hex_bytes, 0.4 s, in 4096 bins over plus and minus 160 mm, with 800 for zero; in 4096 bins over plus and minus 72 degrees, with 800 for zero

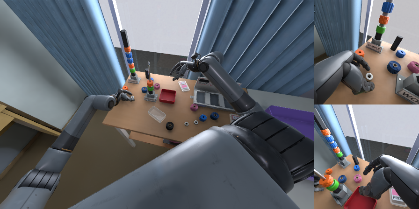R 100 427 494, -66 73 -19, -13 13 98, 21, tips 17 21 124, 26 72 125, 6 44 74, -13 40 66. L -178 563 439, 63 73 27, 52 -13 -85, 21, tips 17 -21 124, 26 -71 125, 6 -44 75, -13 -40 67. Base. Head -27 56. Camera 579, 0 83 56, 100 0 0

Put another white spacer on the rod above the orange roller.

800800800800800800C8E8008008008008008008008008008008008007FA7FD81B800800800D9E7FF7B68007F284F800800800800800800800800800800800800
